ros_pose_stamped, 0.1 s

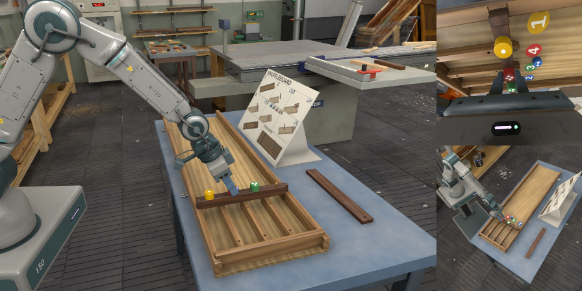R 623 136 936, 42 11 -90, -23 97 1, 25. Base. Camera 604 -629 1419, -2 91 -42, 100 0 -3
pose: {position: {x: 0.6234, y: 0.1358, z: 0.9357}, orientation: {x: -0.110, y: 0.968, z: 0.029, w: 0.222}}
gripper: {position: 0.0247}
base: {forward: 0.0000, left: 0.0000, turn_left: 0.000}

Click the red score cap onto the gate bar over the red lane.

pose: {position: {x: 0.6235, y: 0.1358, z: 0.9282}, orientation: {x: -0.111, y: 0.969, z: 0.029, w: 0.220}}
gripper: {position: 0.0000}
